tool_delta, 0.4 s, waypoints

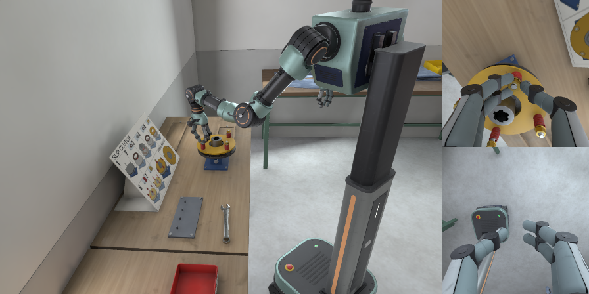R 538 659 1567, 0 100 0, 79 0 61, 22, tips 0 -20 145, 12 19 146, -12 19 147. L -121 698 1277, 5 100 -5, -82 7 57, 9, tips 0 16 145, 12 -10 147, -12 -10 147. Base. Camera 1699, -2 50 87, 100 4 0

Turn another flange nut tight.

R500499500500500500499t500500500i500499499m500499499 L502499500500496431515t500504501i500489500m500487500 B500500500
